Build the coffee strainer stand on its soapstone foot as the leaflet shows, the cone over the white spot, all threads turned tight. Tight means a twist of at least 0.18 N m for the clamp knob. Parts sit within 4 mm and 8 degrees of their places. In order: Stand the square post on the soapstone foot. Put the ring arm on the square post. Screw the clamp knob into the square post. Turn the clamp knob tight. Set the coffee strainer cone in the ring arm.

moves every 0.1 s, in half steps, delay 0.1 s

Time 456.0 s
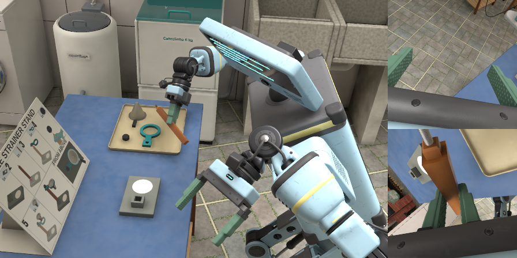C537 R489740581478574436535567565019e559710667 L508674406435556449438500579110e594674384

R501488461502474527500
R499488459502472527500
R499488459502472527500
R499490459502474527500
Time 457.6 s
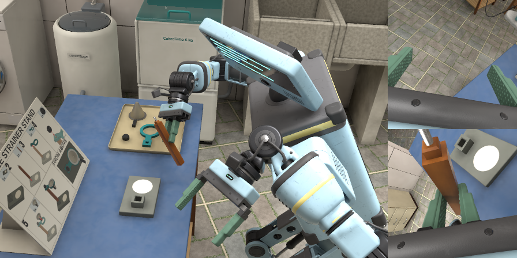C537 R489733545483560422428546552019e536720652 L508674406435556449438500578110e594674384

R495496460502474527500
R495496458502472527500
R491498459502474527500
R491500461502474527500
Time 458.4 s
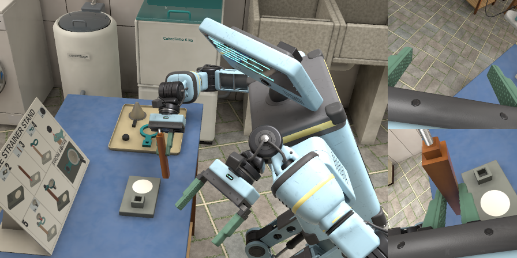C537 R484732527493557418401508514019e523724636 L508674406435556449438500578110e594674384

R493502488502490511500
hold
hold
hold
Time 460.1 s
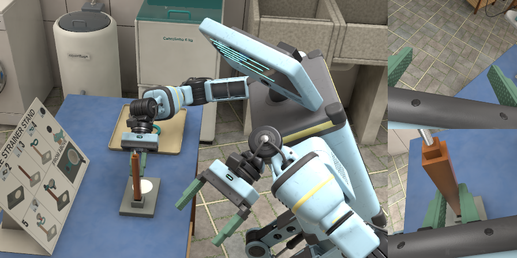C537 R466737508495558418400501507019e512725614 L508674406435556449438500578110e594674384

R500526500
R500528500
R500524500
R500518500
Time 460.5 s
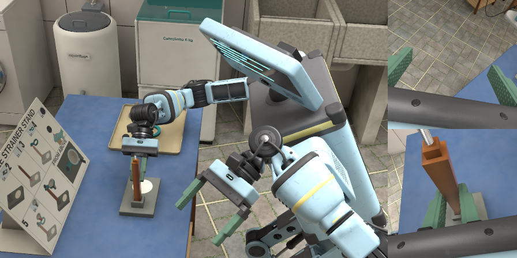C537 R466742508495558418400501507019e513728614 L508674406435556449438500579110e594674384

R500510500
hold
hold
R500508498502500500523
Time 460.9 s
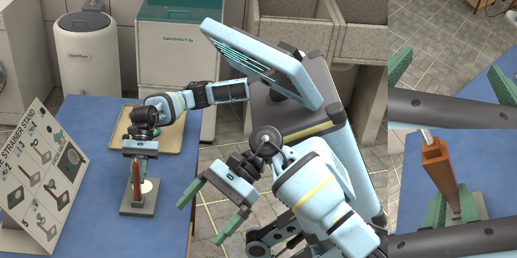C537 R466744508495557418400501507019e513729614 L508674406435556449438500579110e594674384

hold
hold
hold
hold
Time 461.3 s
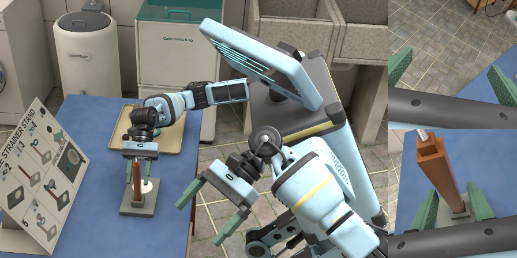C537 R466745508495558419400501507042e513729614 L508674406435556449438500579110e594674384

hold
hold
hold
hold
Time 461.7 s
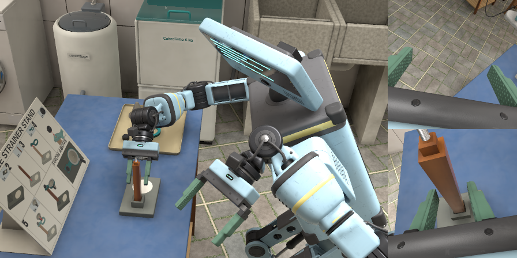C537 R467745508495558419400501507042e513729614 L508674406435556449438500579110e594674384

R501498506500500500510
R502492527
R503486550
R504482571504502499500e516482555
R506482581506500499500e519476560
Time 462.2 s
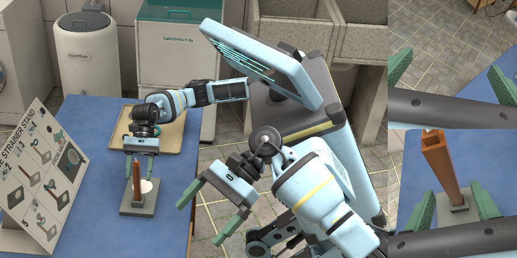C537 R467743514494558419400500507052e515728619 L508674406435556449438500579110e594674384

R505486594513500499500
R502494605517500498500
R501500611519500498500
R500506613519498498500
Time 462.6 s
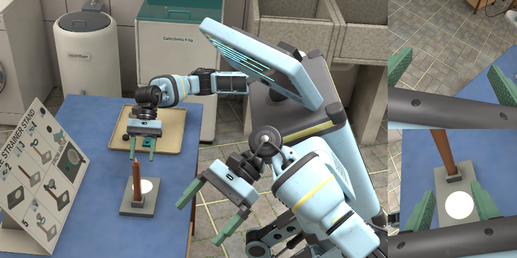C537 R468740534494565424400501508052e520723632 L508674406435556449438500579110e594674384

R500514613519498498500
R499520613519500498500
R497526610519500498500
R497532608519500498500
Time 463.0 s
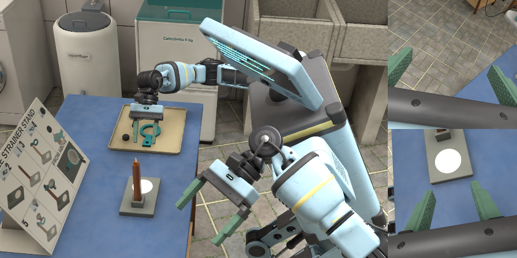C537 R468743562495576435400500508052e529718646 L508674406435556449438500579110e594674384

R496538604519500498500
R495544600519500498500
R496550577517500498500
R498548555515500499500
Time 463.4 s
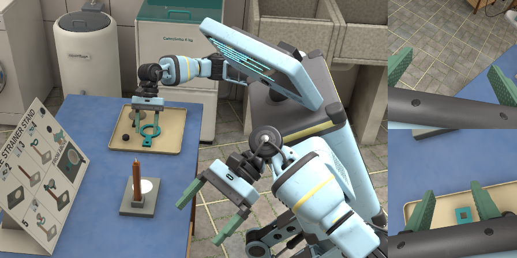C537 R467750582496583444400501507052e535717651 L508674406435556449438500579110e594674384

R498530526508500500500
hold
hold
hold
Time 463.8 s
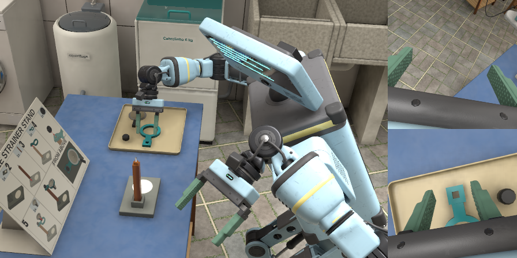C537 R467757589497586450400501508052e536718652 L508674406435556449438500579110e594674384

R500518500
R500538500500500498500
R502546500e500510498
R500542500
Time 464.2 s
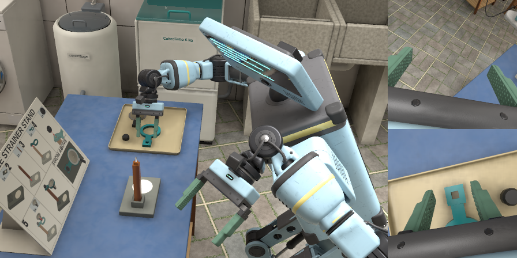C537 R467764589498587450400502508052e537720652 L508674406435556449438500579110e594674384

R500534502
R500524500
R500512500
hold
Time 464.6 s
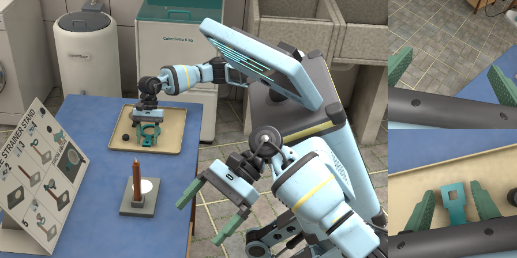C537 R467769589497587450400502508052e537722652 L508674406435556449438500579110e594674384

hold
R500500500502500500460
R500500500500500500460
R500500498500500500460
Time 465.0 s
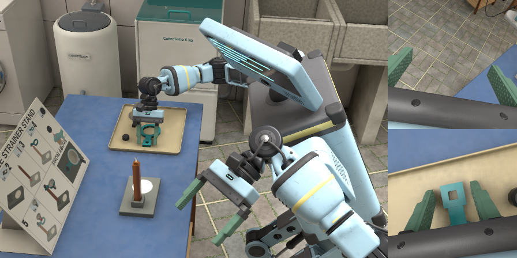C537 R467769589497587451400501508044e537722652 L508674406435556449438500578110e594674384

R500500500500500500463
hold
hold
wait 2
R500474500
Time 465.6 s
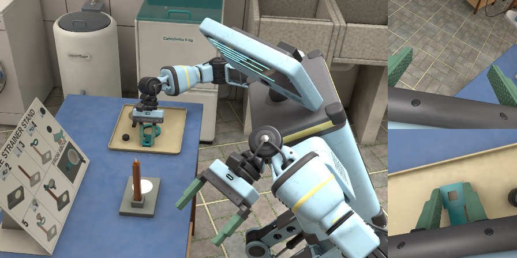C537 R467769589497587450400501508031e537722652 L508674406435556449438500579110e594674384

R500446498
R501424496
R500412490
R500406475
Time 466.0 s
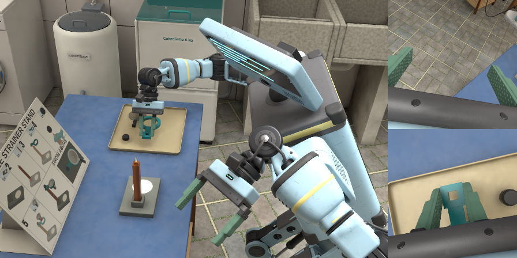C537 R467757588497587450400501508031e536718652 L508674406435556449438500579110e594674384

R501406459
R502412445
R501416434
R499426424e457462463
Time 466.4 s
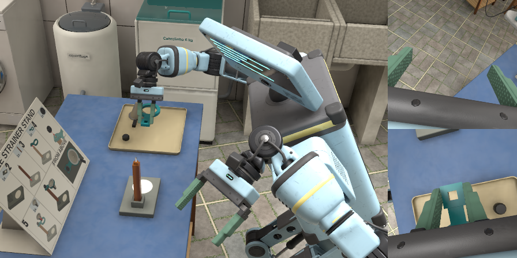C537 R467737579497587450400501508031e530711649 L508674406435556449438500578110e594674384

R501434418e453464454
R501442414e453468448
R501448408
R500456403
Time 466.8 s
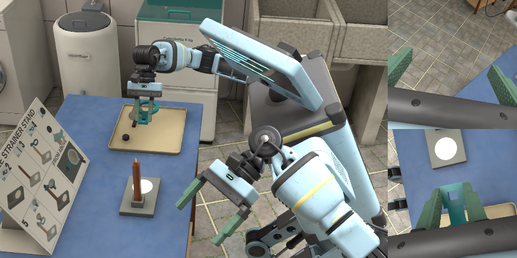C537 R467723560497587451400501508031e521704640 L508674406435556449438500578110e594674384

R500460402
R501468400
R501476400
R499482397498498500500
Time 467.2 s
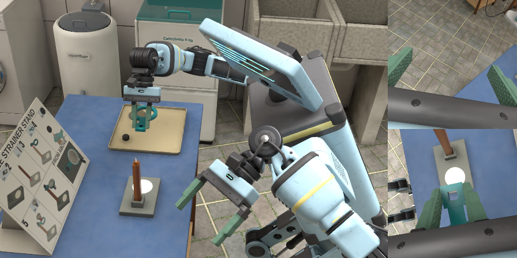C537 R467715538497587451400501508031e511698625 L508674406435556449438500578110e594674385

R499488399
R500496410500500500500
R501502433
R500502463
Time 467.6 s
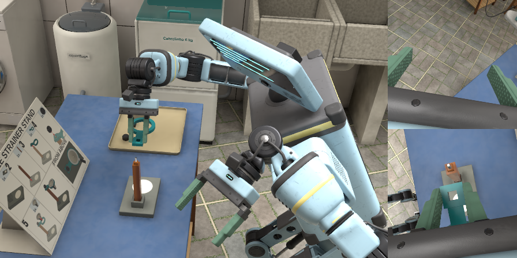C537 R467713518498587451400502507031e505695608 L508674406435556449438500578110e594674385

hold
hold
hold
R498504483
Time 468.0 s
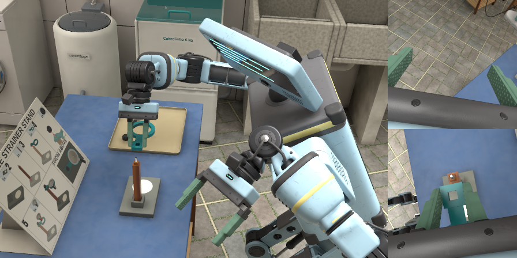C537 R467713515498587450400502507031e505694604 L508674406435556449438500579110e594674384

R496508466
R496514464500502502500
R499516471500502502500
R499522485
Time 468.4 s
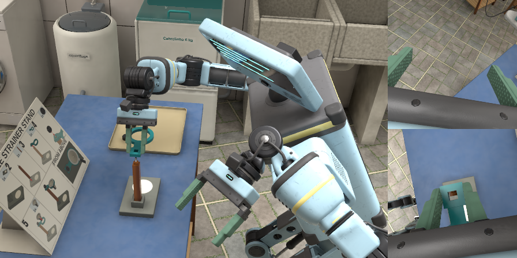C537 R466715509497587450400501508031e504694599 L508674406435556449438500578110e594674384

R499524496
R500516500
hold
hold
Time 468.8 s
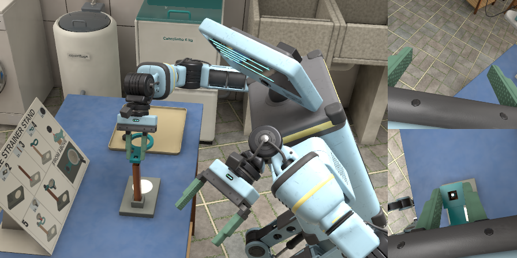C537 R466719508497587450400501508031e504697598 L508674406435556449438500579110e594674384

R500502500
R498506500
R498510500
R500514500
R500514500
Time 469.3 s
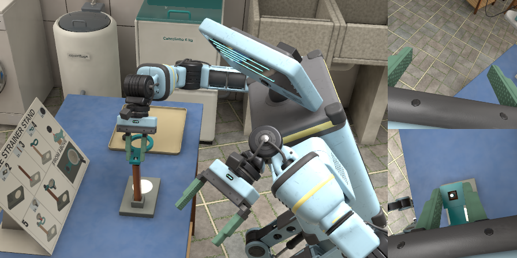C537 R466721508497587450400501508031e504697598 L508674406435556449438500579110e594674384

R500514500
hold
hold
hold
R500502500500500500521
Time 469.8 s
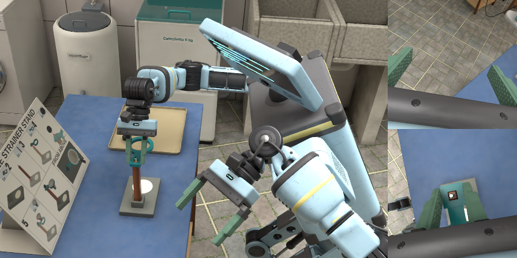C537 R466723508497587450400501508031e504699599 L508674406435556449438500579110e594674384

hold
hold
hold
hold
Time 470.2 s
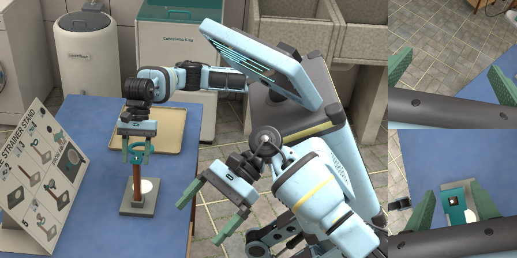C537 R466723508497587450400501508052e504699599 L508674406435556449438500579110e594674384

hold
R500474500
R500450502502498500500
R496446518505492505500
R491462539508486510495
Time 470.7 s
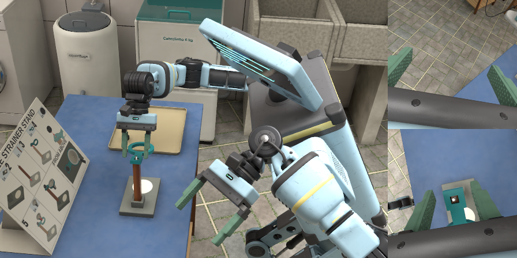C537 R466716508497587451400500507052e504696598 L508674406435556449438500578110e594674384

R483486564511480515500
R481510580514474518500
R480526586517472516500
R481530584517472514500
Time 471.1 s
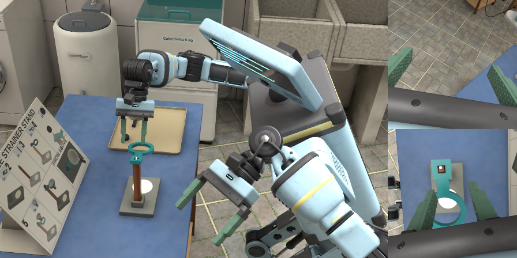C537 R463715523494591458401489489047e505692604 L508674406435556449438500579110e594674384

R480534586517470514500
R481536584515470514500
R479538583516470512500
R479538583518468510500
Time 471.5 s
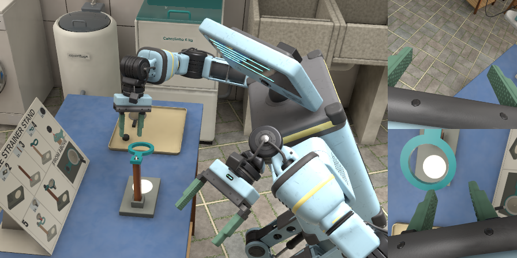C537 R458723544493595469409481463047e508696617 L508674406435556449438500579110e594674384

R481540582519468508500
R481542582517468508500
R481542584515468506500
R483542584516468504500
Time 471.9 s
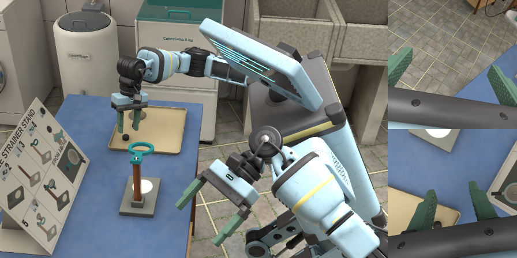C537 R454731559494597479420482442047e510698622 L508674406435556449438500579110e594674384

R481544582516468504500
R481546580516466504500
R483550580516466502500
R484550578515466499500
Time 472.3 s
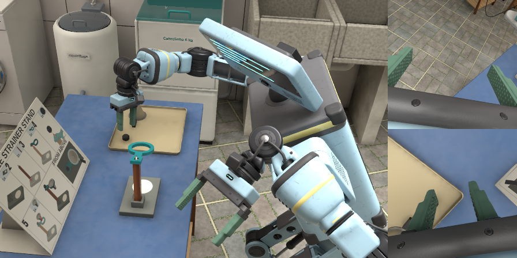C537 R450741577496599488438488422047e513700628 L508674406435556449438500579110e594674384

R482554576515466497500
R484556570513468497500
R489552555511472498500
R493546537509478498500
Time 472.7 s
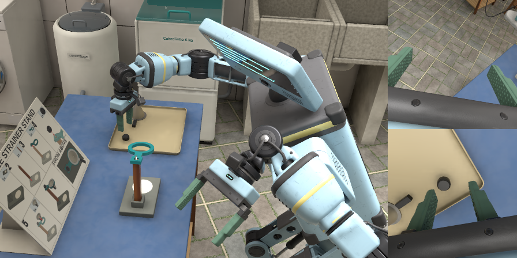C537 R447753593500600497459498409047e515704631 L508674406435556449438500579110e594674384

R496528518504488499500
hold
hold
hold
hold
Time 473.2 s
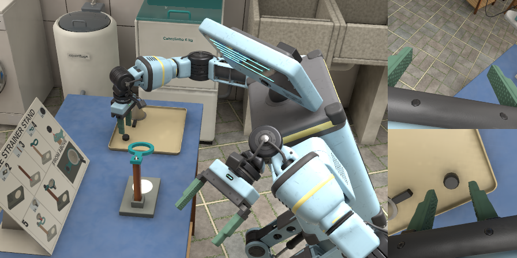C537 R446758597500600500466500406047e515706631 L508674406435556449438500579110e594674384

R500518502
R499536504502500499500
R499544504
R500540500
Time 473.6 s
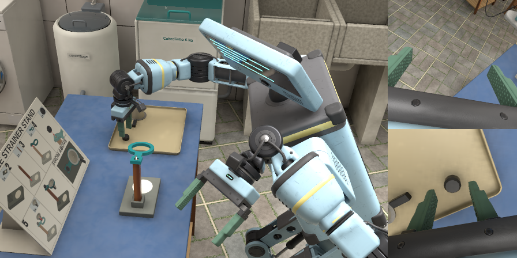C537 R446762597501600501466501406047e515707631 L508674406435556449438500579110e594674384

R500532500
R500524500
R500514500
hold
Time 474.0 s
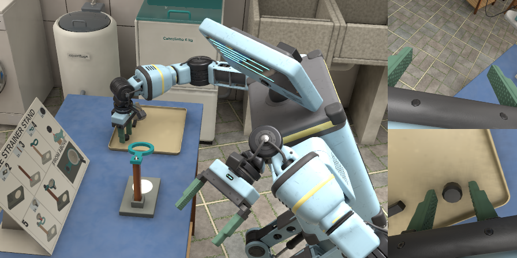C537 R446769597501600501466501406047e515711630 L508674406435556449438500579110e594674384

hold
R500498500500500502460
R500498500500500502460
R500500500500500500460
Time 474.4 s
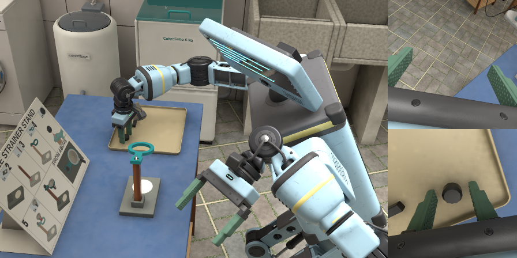C537 R446769597500600501466501406047e515711630 L508674406435556449438500579110e594674384

hold
hold
R500500500500500500464
hold
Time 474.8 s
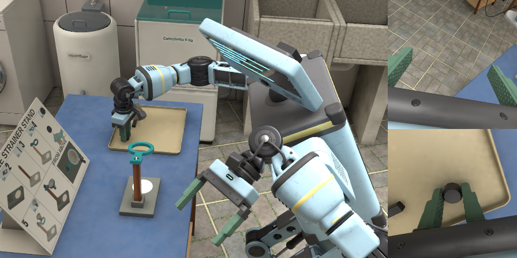C537 R446769597501600501466501406026e515711630 L508674406435556449438500579110e594674384

hold
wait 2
R500472500
R500444498498500500500
R502420492488494499500
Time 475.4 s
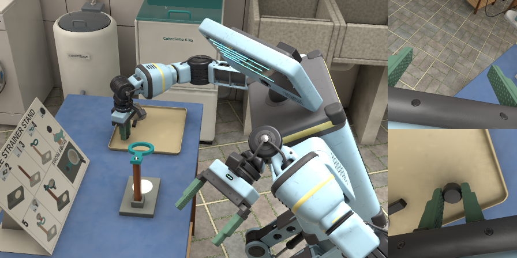C537 R446765597500600501466501406026e515710631 L508674406435556449438500579110e594674384

R506410483476486497500
R508400465470482497500e503462507
R512402449469480499500
R515408436473480502500
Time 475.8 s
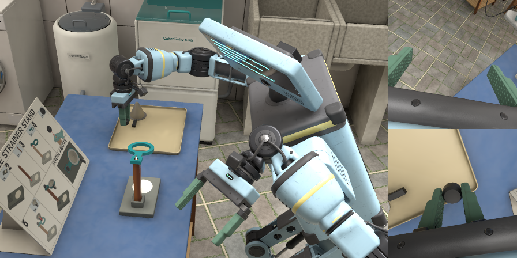C537 R448742590503598481478482404026e515701632 L508674406435556449438500578110e594674384

R518416424477480503500
R519424416481480504500
R521432410485480505500
R521442408492480506500
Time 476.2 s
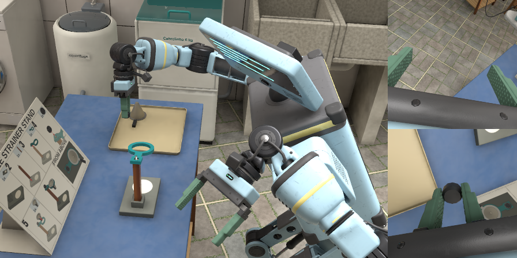C537 R451727575504595468491468406026e514697630 L508674406435556449438500579110e594674384

R523448403498480508500
R523456401504480507500
R523464401508478508500
R525472401515478508500
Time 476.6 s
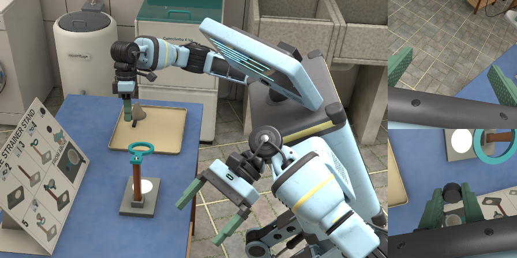C537 R456716553504595469508468405026e509692620 L508674406435556449438500578110e594674384

R525476401521478509500
R523484401524478510500
R522492405527478508500
R521498417525482506500e502460402
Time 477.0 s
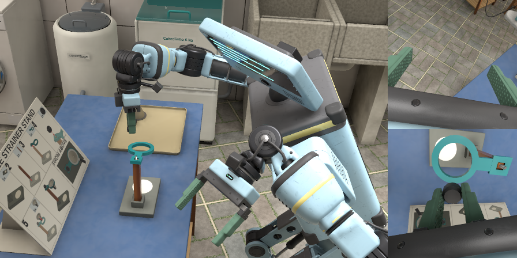C537 R461712532502599485526485405026e505684600 L508674406435556449438500578110e594674384

R517502436519486505500e509458424
R508502465510492502500
hold
R500500502500500500500
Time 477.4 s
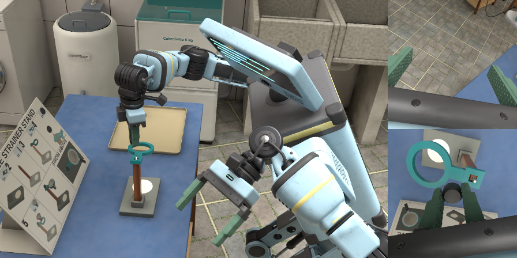C537 R464712520500600497534497406026e506677583 L508674406435556449438500578110e594674384

hold
R501500496
R506502475
R510506455
